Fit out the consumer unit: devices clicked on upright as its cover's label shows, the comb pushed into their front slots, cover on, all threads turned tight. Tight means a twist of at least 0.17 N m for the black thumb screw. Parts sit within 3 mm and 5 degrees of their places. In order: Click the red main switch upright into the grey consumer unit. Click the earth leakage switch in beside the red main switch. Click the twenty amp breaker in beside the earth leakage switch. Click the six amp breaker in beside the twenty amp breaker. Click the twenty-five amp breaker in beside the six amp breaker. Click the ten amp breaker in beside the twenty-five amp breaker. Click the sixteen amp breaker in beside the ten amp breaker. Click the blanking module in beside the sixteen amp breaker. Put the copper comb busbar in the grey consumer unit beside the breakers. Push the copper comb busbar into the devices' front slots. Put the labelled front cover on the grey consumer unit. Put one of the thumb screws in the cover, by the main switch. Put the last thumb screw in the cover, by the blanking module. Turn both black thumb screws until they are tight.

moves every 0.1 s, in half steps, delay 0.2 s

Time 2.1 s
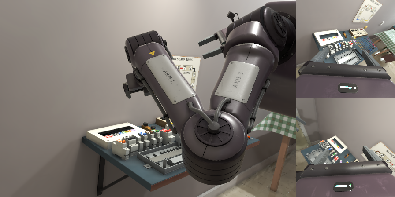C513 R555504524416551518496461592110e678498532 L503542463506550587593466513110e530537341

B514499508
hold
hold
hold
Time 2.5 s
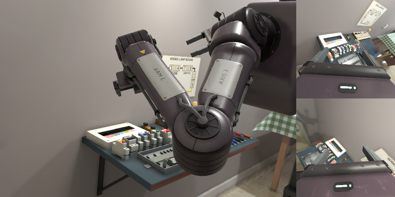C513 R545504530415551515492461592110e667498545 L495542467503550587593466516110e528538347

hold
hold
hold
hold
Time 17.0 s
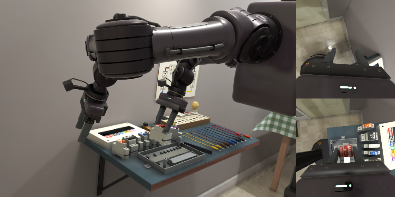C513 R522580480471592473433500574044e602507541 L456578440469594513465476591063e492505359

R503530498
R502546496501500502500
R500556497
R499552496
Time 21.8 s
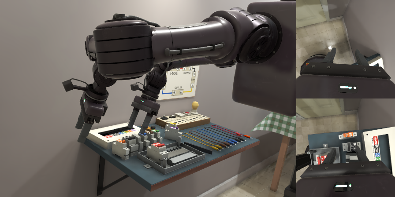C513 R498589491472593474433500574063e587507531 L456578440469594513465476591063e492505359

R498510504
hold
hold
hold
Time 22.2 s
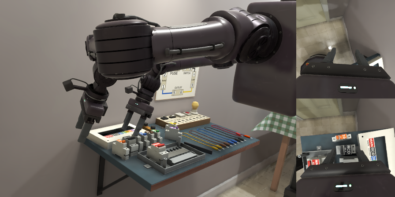C513 R493593494471592474433500574063e584508527 L456578439469594513465476591063e492504359

hold
R503498500
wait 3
R503504498
R503514498
R504528499
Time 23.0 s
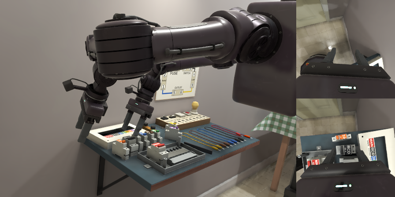C513 R492593494471592474433500574063e584509527 L456578439469594513465476591063e492505359

R503536500500500500467
R503532500
R503518500
R504506499
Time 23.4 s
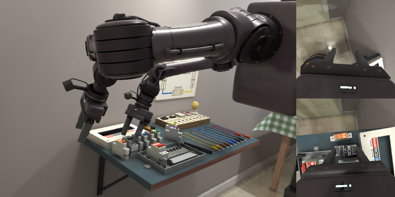C513 R492599494471592474433500574063e583511525 L456578439469594513465476591063e492505359

hold
hold
hold
R502498499
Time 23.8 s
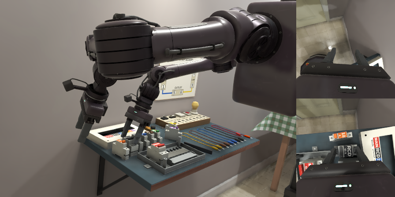C513 R492602494471592474433500574063e583512524 L456578439469594513465476591063e492505359

hold
hold
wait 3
R503490500
R503478500
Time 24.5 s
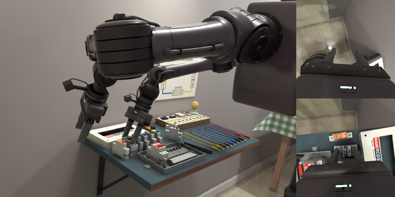C513 R492602494471592474433500574044e582512524 L456578439469594513465476591063e492505359

R503450500
R507422499
R514404499498500501500
R529406495
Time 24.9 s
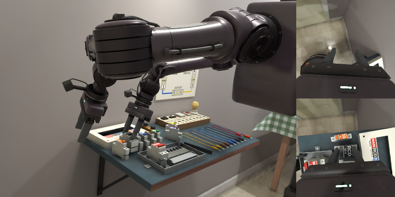C513 R492595494471592474433500574044e583510526 L456578440469594513465476591063e492505359

R558430489498500501500
R584458484497500502500
R609482479495500504500
R618496478
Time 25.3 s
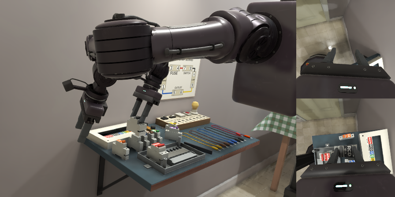C513 R498579493470592474433500574044e589503534 L456578439469594513465476591063e492504359

R608508478497498502500
R588516478497498502500
R557518485
R528512493
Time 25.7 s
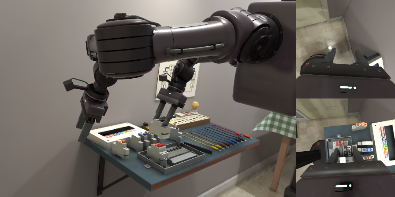C513 R522577489468590472433499574044e608506544 L456578440469594513465476591063e492504359

R512506498
R506500501498500501500
hold
hold
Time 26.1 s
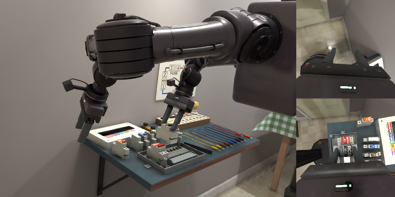C513 R529581487468590471432500574044e614508546 L456578439469594513465476591063e492505359

hold
hold
hold
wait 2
R504502499
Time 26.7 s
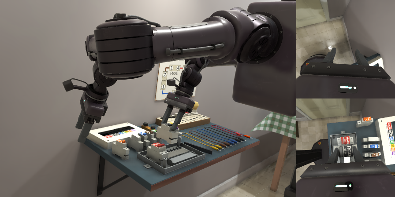C513 R529580487467590470433500574044e615508546 L456578439469594513465476591063e492504359

R503512498
R500532497
R499548498
R499554498
R500552497501500502500
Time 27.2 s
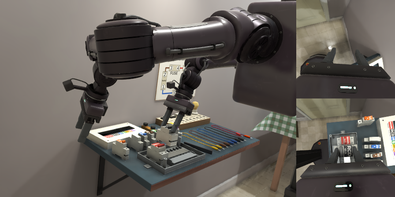C513 R529584486467590470432500574044e614510546 L456578439469594513465476591063e492504359

R502536496
R503518498
R503510498
R505512496
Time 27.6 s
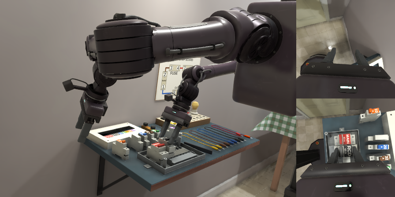C513 R529595486467590471433499574044e614515544 L456578440469594513465476591063e492505359

R504502499
R506498501
R507498502
R508500504
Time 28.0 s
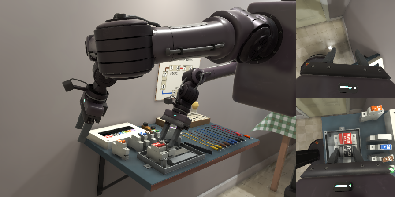C513 R529598486467590471432499574044e614516543 L456578439469594513465476591063e492505359

R504502499503500498500
R500504497503500495500
R500502497
hold
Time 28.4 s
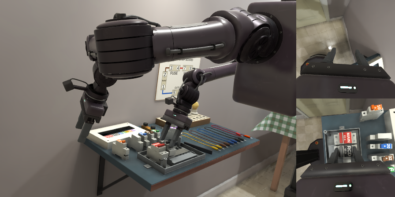C513 R529598486467590472433499574044e614516543 L456578439469594513465476591063e492504359

R504496499500500500500
hold
R503498498500500500500
R502506499502500499500
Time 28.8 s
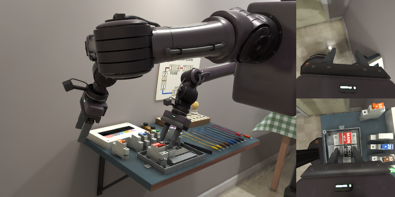C513 R529599486469591472433499574044e612516543 L456578440469594513465476591063e492504359

R500512497503500498500
R500518497
R502528499
R503532498
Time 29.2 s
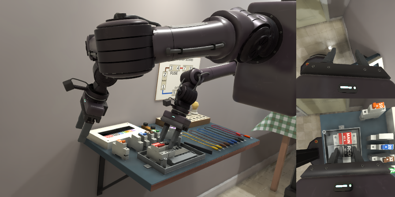C513 R529599486470592474433499574044e611516542 L456578439469594513465476591063e492504359

R502536499
R503530498
R503524498502500499513
R503514498
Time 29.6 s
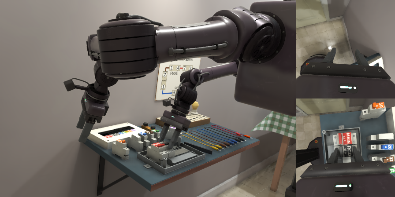C513 R529599486470591473433499574044e610516542 L457578439469594513465476591063e492505359

R503506498
R500498497
R503494498
hold
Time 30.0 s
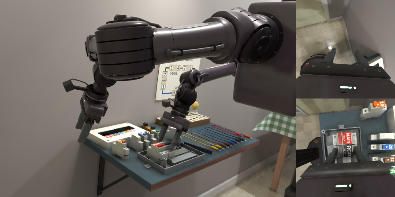C513 R529600486470592474433499574056e610517542 L456578440469594513465476591063e492505359

R504496502
hold
hold
hold
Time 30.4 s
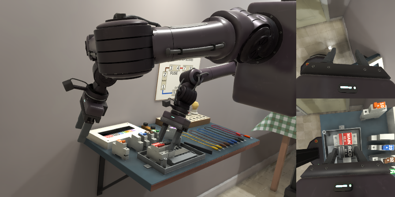C513 R529600485470592474433499574057e610517542 L456578439469594513465476591063e492504359

hold
R503490500
R503478500
R499460506
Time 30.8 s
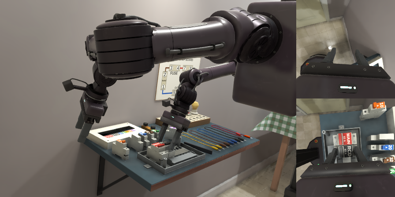C513 R528600485470592474433499574057e610516542 L456578439469594513465476591063e492505359

R491446515500502500506
R471452534500504500500
R456470553500504497500
R441484570500504497500
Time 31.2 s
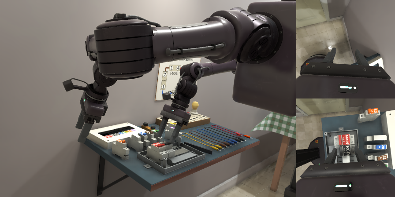C513 R527592487470592474433499574057e610513543 L456578439469594513465476591063e492505359

R433496577502506499500
R441512570502506499500
R454524557502504499500
R473524537
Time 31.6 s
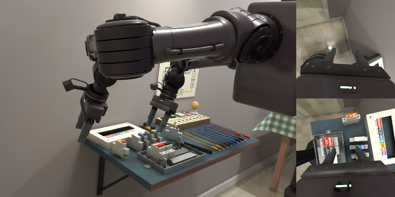C513 R515588501471592476436500577063e604508542 L456578440469594513465476591063e492505359

R488518517501502502500
R498510507
hold
hold
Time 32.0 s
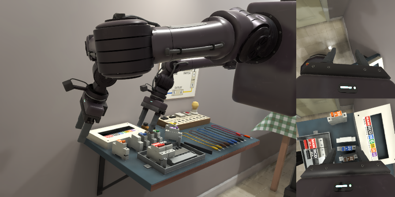C513 R508593510471593476437500578063e599509539 L456578440469594513465476591063e492504359

hold
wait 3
R504504499
R503512498
R502528499
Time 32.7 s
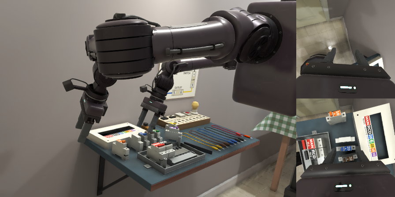C513 R507594510470593477438500578063e599509539 L456578439469594513465476591063e492504359

R502538499500500500467
R502532499
R502518499
hold
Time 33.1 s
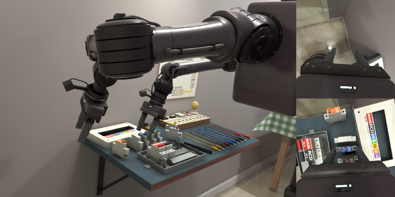C513 R507598510471593477438500578063e598512537 L456578439469594513465476591063e492504359

R504500499
hold
hold
hold
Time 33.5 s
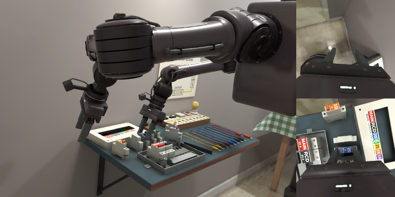C513 R507602510471593477438500578044e598513537 L456578440469594513465476591063e492504359

R503492500
R503480500
R503454500
R504430499
R509412495498500501500
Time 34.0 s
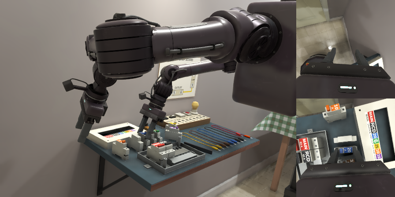C513 R507600510471593477438500578043e598512537 L456578439469594513465476591063e492504359

R520410489
R542428476497498502500
R565452463495494504500
R585476453494494505500
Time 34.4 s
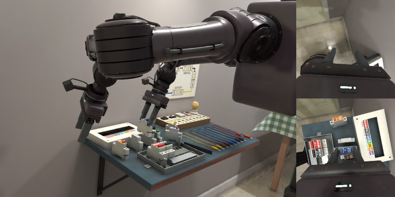C513 R509583509470592477438500578043e601505541 L456578439469594513465476591063e492504359

R597494445494494505500
R590508449494494505500
R572516458495494504500
R544518472497496502500
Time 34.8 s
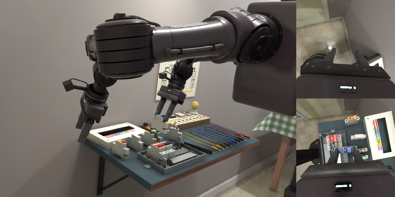C513 R523577501468591473435500576043e616505547 L456578439469594513465476591063e492504359

R522514485
R509508495
hold
hold
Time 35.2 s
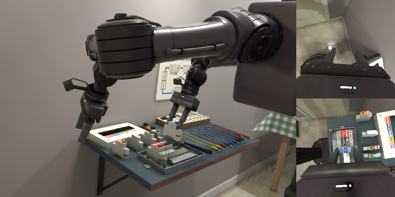C513 R536580493466589469433500574043e624509548 L456578439469594513465476591063e492505359

hold
hold
R503504500
R502512499
R500532497
